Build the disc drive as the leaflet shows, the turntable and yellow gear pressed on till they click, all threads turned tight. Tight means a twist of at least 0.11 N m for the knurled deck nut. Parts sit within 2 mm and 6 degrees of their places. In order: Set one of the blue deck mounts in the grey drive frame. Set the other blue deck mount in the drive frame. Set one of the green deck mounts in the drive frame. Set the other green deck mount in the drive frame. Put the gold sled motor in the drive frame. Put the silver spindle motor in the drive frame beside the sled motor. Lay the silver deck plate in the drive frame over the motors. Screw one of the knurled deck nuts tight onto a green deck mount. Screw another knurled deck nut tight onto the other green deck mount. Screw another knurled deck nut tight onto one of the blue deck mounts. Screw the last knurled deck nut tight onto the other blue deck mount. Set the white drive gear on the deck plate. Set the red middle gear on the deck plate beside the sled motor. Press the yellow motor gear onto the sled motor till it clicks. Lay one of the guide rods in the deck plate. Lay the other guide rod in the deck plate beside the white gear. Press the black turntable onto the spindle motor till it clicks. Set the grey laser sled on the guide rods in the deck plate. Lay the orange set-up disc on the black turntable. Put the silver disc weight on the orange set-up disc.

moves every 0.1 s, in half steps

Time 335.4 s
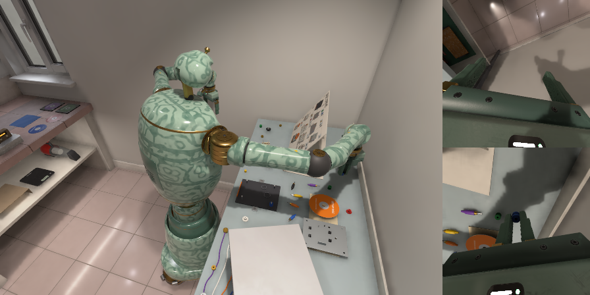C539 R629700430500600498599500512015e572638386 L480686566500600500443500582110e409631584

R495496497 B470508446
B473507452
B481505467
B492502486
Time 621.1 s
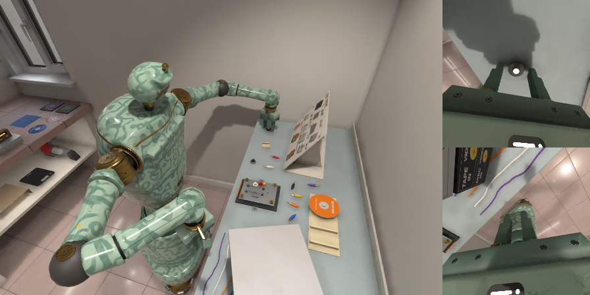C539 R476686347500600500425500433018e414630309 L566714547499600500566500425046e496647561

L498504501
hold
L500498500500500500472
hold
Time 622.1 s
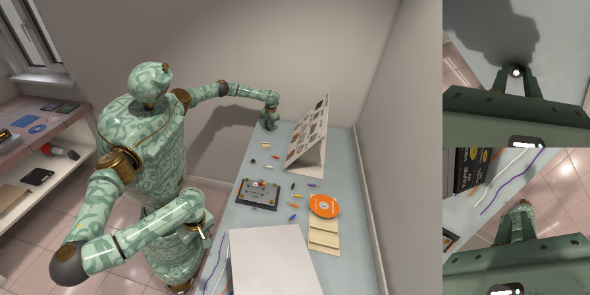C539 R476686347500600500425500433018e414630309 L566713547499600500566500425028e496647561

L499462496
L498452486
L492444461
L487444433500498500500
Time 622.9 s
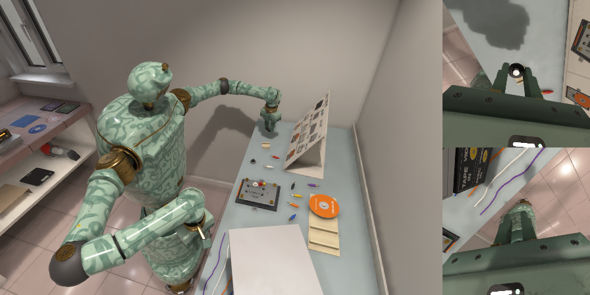C539 R476686347500600500425500433018e414630309 L562698520500600500566500425028e499643559

L480498391
L480500391
L480500391
L480500391
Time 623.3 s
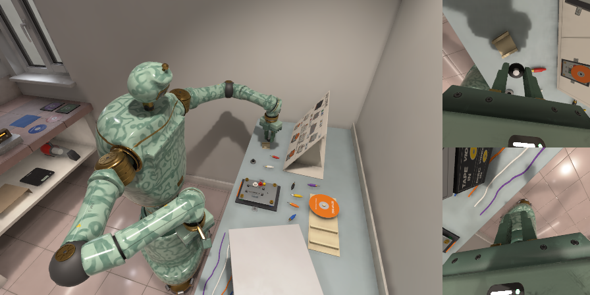C539 R476686347500600500425500433018e414630309 L557698497499600500566501425028e507644551

L480500391
L481500393
L481498393
L483498392
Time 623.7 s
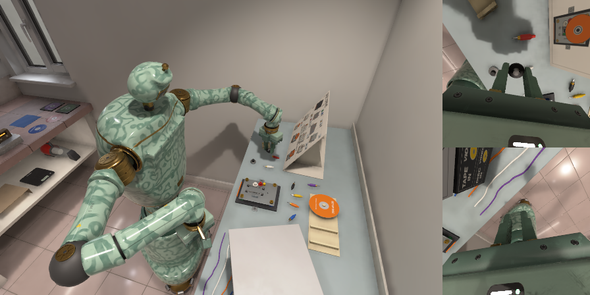C539 R476686347500600500425500433018e414630309 L553698474499600500566501425028e515646537

L480500391
L480498391
L481498393
L481500393
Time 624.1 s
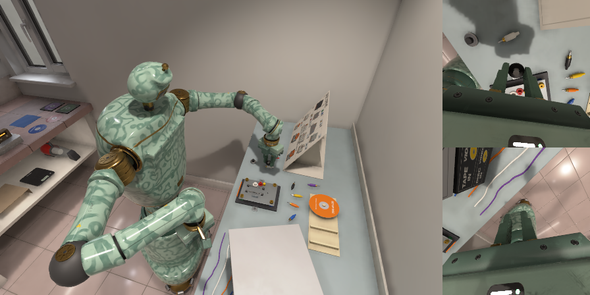C539 R476686347500600500425500433018e414630309 L549698451499600501566501425028e521646520

L481498393497498499500
L481498395
L481498401
L482500411
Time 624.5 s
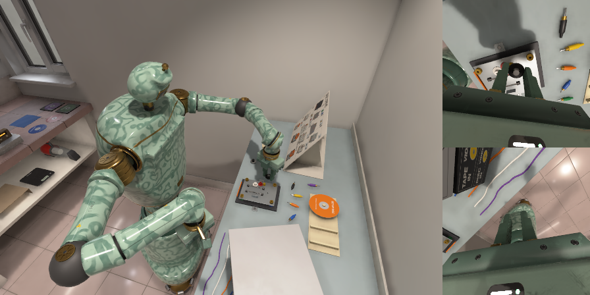C539 R476686347500600500425500433018e414630309 L545698429499600500567501426028e524645500

L485500427
L489498445
L494498468
L499498490500500500500
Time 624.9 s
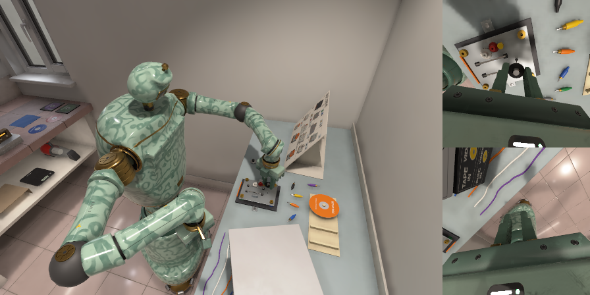C539 R476686347500600500425500433018e414630309 L544698419500600500567500426028e523645489

hold
hold
L498500501
L498504501
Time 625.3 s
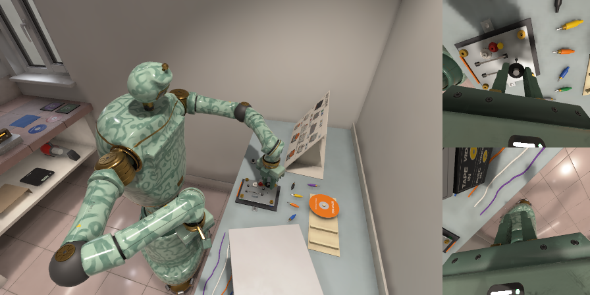C539 R476686347500600500425500433018e414630309 L544698419499600500567501426028e522645488

L498508501
L500508500
L500508500
L500510500
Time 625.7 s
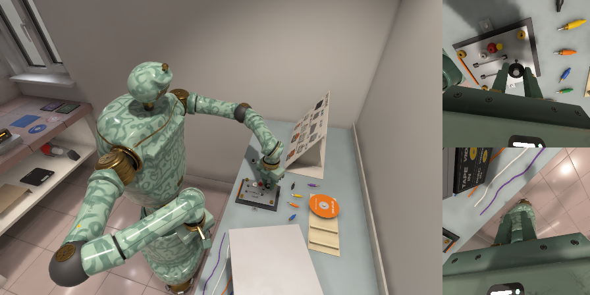C539 R476686347500600500425500433018e414630309 L544700419499600500567501426028e522646488

L498510501
L498510501
L499510503
L501510502
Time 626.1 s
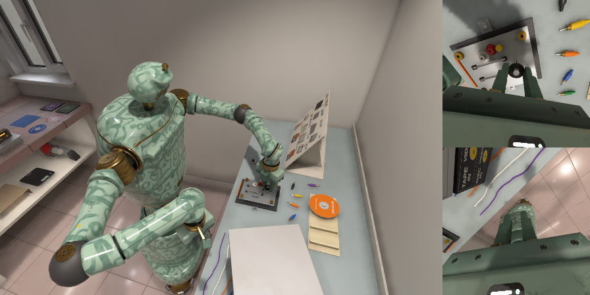C539 R476686347500600500425500433018e414630309 L544703419499600500567501426028e522648488

L500508500
L500508500
L498508501
L498508501
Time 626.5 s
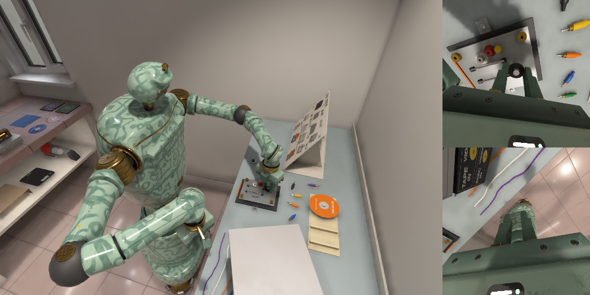C539 R476686347500600500425500433018e414630309 L544705419499600500567501426028e522649488

L498506501
L500506500
L500506500
L498506501
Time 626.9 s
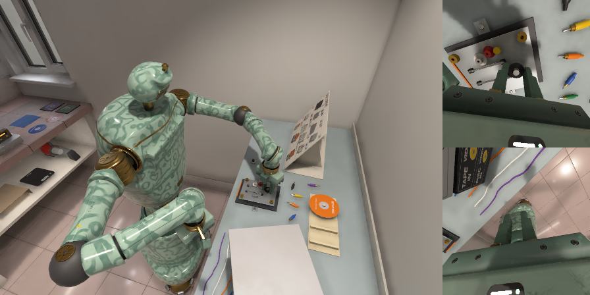C539 R476686347500600500425500433018e414630309 L544706419499600500567501426028e522650488

L498504501
L500502500
L500500500
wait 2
L498504501
L498508501
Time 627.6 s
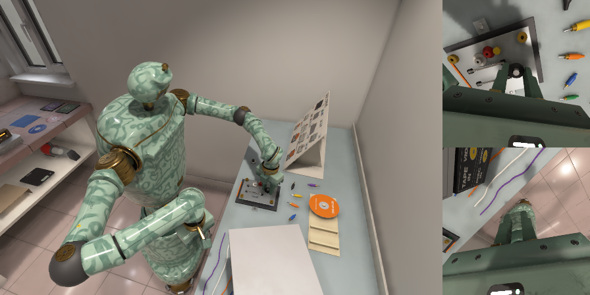C539 R476686347500600500425500433018e414630309 L544707419499600500567500426028e521650488

L498514501
L498518501
L499522503
L499526503
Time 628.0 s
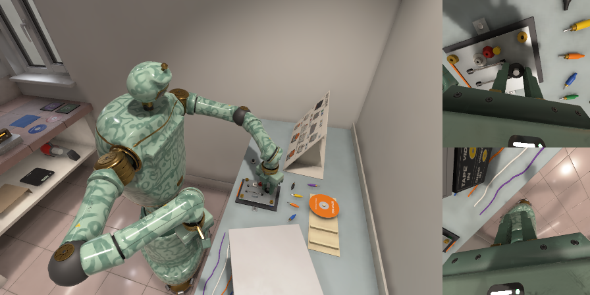C539 R476686347500600500425500433018e414630309 L544707419500600500567500426028e521650488

hold
hold
L499528503
L499530503
L499534503
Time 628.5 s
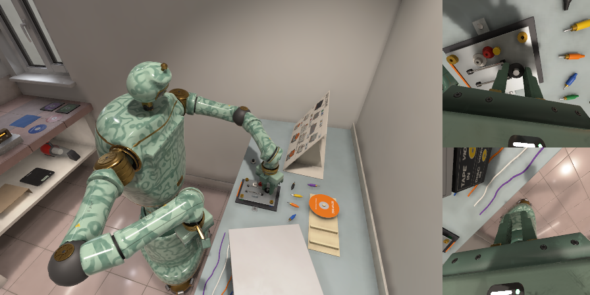C539 R476686347500600500425500433018e414630309 L544707419500600500567500426028e521651488

hold
L498534501
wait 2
L499524503
L499514503
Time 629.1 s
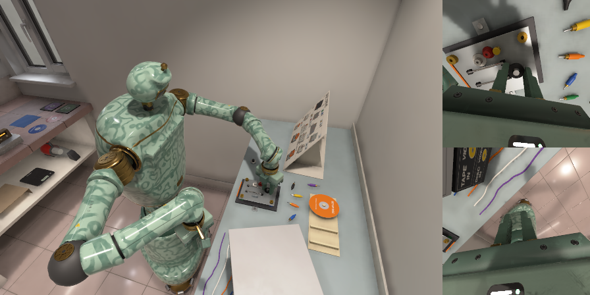C539 R476686347500600500425500433018e414630309 L544707419500600500567500426028e521651488

L498504501
L500496500
L500494500
L498494501
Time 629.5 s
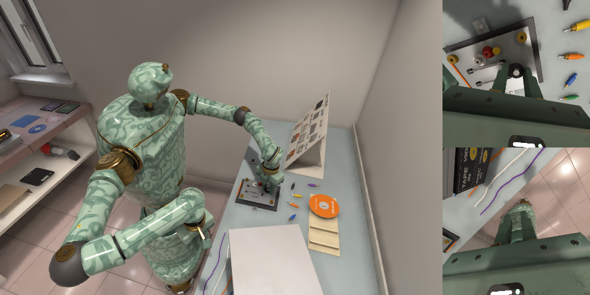C539 R476686347500600500425500433018e414630309 L544707419499600500567501426028e522650488

hold
hold
L500500500
L500502500500500500510
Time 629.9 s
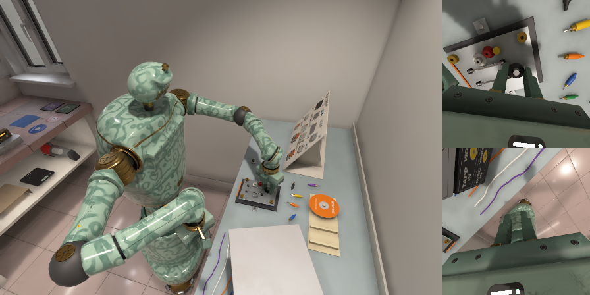C539 R476686347500600500425500433018e414630309 L544707419499600500567500426028e522650488

hold
L498502501
hold
hold
hold
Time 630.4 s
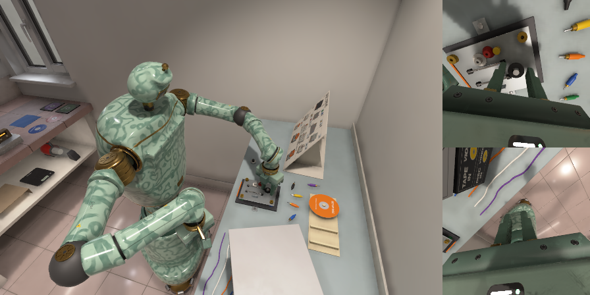C539 R476686347500600500425500433018e414630309 L544707419499600500567500426038e521651488

R498472486500510500526 L501480502
R497448465500520500500 L499458503
R496448434500528500500 L495440512
R494464408500532500500 L491436526
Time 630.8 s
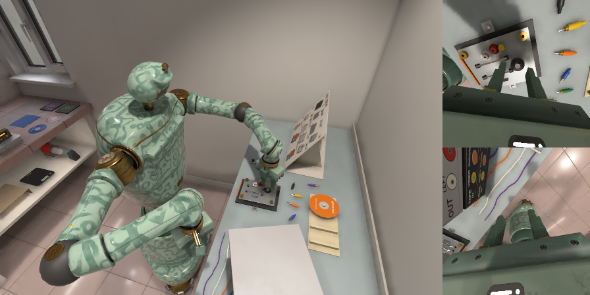C539 R476677337500600500416500446044e410629309 L543698421500600500567500426038e523646489

R495482392500534500500 L486440555
R495498390498534501500 L478448584
R494522395498534501500 L472464605
R494544401498534501500 L470480610
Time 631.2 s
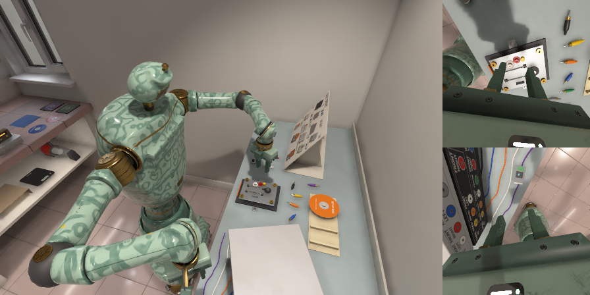C539 R475679314500600501405500468044e403630309 L539689438500600500567500426038e524639507

R497572417498534501500 L470492610
R497592438498534501500 L470496612
R498598461498532501500 L470496612
R497594478498528501500 L469496613
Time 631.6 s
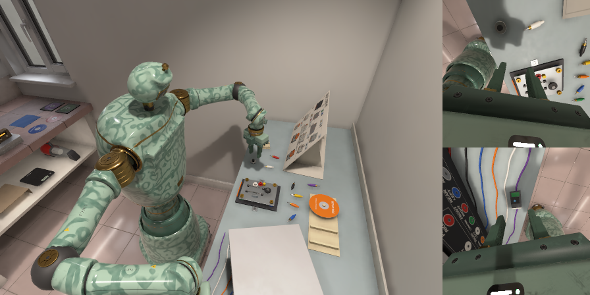C539 R474697302499600501400499492044e402634309 L533687461500600499567500426038e519638530

R499580490497524499500 L469496613
R499562496497520499500 L470498612
R499534503 L472498605
L474496596
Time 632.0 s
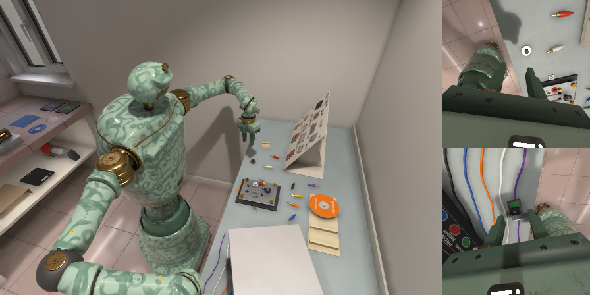C539 R474708302500600500400500503044e404636309 L527687484500600499567500426038e507637551

L477496581502500499500
R500500500 L482498562
L490500535
hold
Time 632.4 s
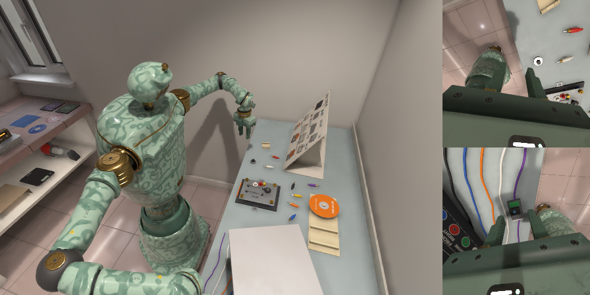C539 R474708302500600500400500503044e404637309 L524686494500600500567500426038e497636562

hold
hold
R499516498
R499534498e510498499
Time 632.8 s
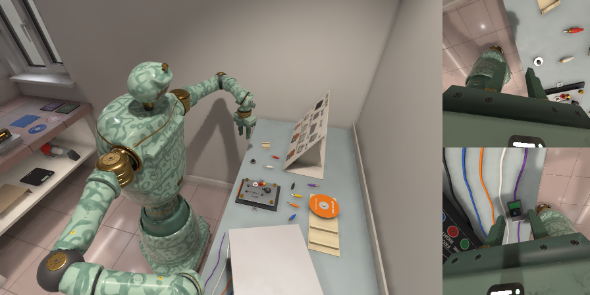C539 R474711302500600500400500502044e404637309 L524686494500600500567500426038e497636561

R499538498e515502500
R502526499
R498516501
hold
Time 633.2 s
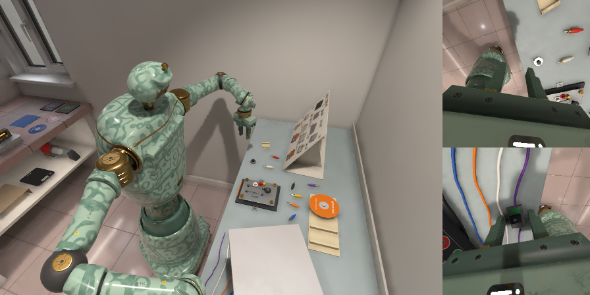C539 R474716301500600500400500502044e406637309 L524686494500600500567500426038e497636561

hold
R500498500500500500479
hold
hold
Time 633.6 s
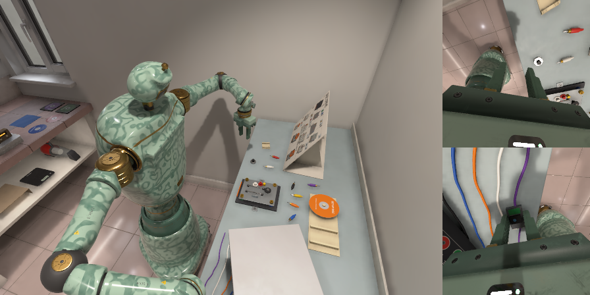C539 R474716301500600500400500502027e406637309 L524686494500600500567500426038e497636561

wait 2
R498498501500500500494
hold
R500500500
hold
R500498500
R498488501
R498474501
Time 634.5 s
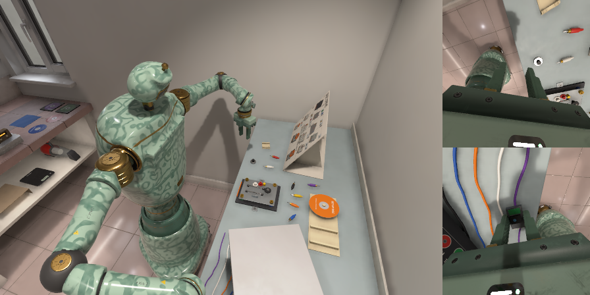C539 R474714301500600500400500502027e405637309 L524686494500600500567500426038e497636561

R501458502
R501442504500502500500
R499422511500504500500
R500404521500504500500
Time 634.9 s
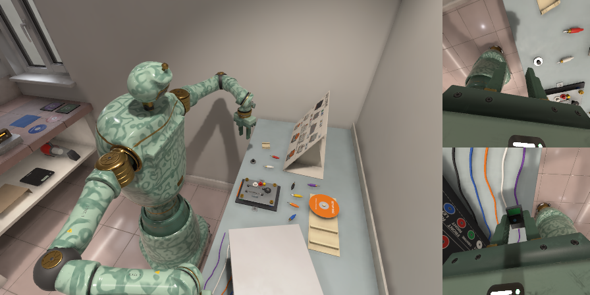C539 R474700303500600499400500504027e403635309 L524686494500600500567500426038e497636561

R503398535501504502500
R505402549501506502500
R509414568
R510430585501504502500
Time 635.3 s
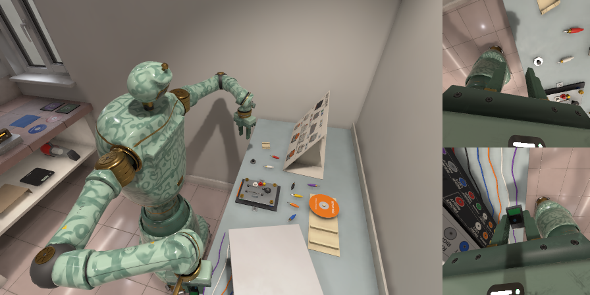C539 R476681314500600499400500508027e403632309 L524686494500600500567500426038e497636561

R512450599501506502500
R513468607503506501500e542482499
R515482613502506499500e551480503
R517494612
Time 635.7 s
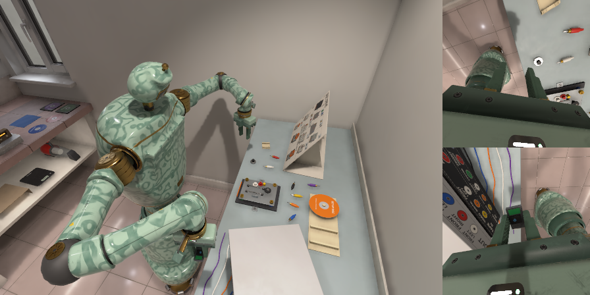C539 R479675337500600499401500512027e411628309 L524686494500600500567500426038e497636561

R521498613502504499500
R527500611503506501500
R533500611503506501500
R537502610502506499500
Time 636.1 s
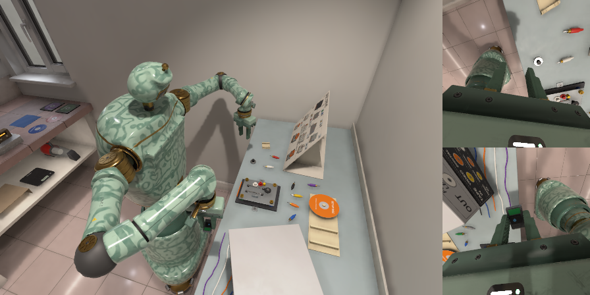C539 R485675360500600499401500516027e428626311 L524686494500600500567500426038e497636561

R542502606
R548500604502504499500
R555500602500506500500e604490557
R561500600500506500500e601494567
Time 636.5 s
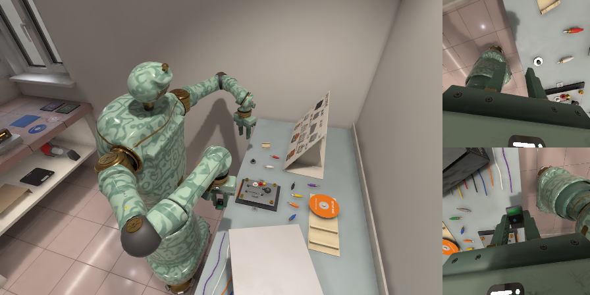C539 R496675381500600499402500520027e451625321 L524686494500600500567500426038e497636561

R564500597502506499500e592500572
R567502594
R571504591501504497500
R573506590501506497500
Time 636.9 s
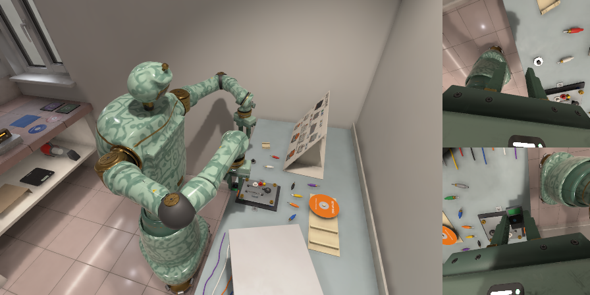C539 R510675400500600499403500523027e469625338 L524686494500600500567500426038e497636561

R574516588501506497500
R571528587502506499500
R565546580502506499500
R558564570501506497500
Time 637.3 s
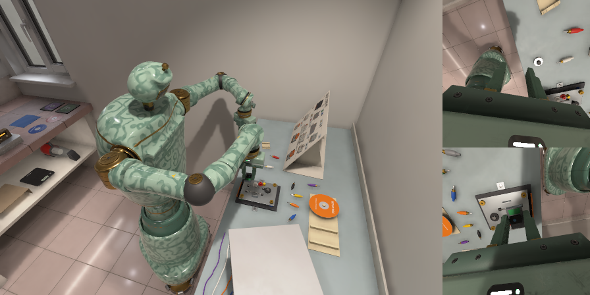C539 R524682417499600500404499527027e481628357 L524686494500600500567500426038e497636561

R544578553
R530582535501504497500
R516576518499504498500
R507560510
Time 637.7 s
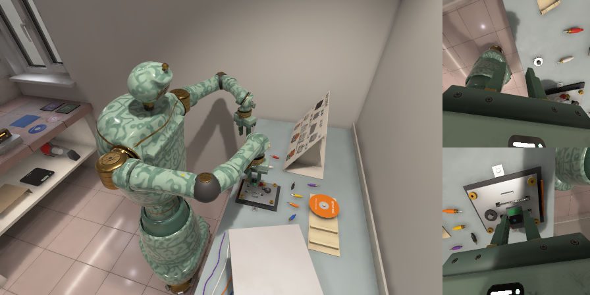C539 R530698424500600499405500530027e484638367 L524686494500600500567500426038e497636561

R502536506
R499512503502502499500
hold
R497500499500500500500
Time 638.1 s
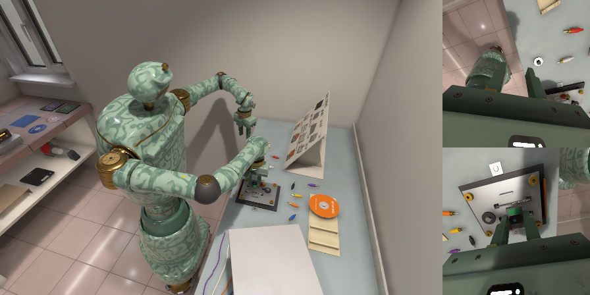C539 R530701424500600500405500531027e484640368 L524686494500600500567500426038e497636561

hold
R498506501500500500500
R499512498
R499516498
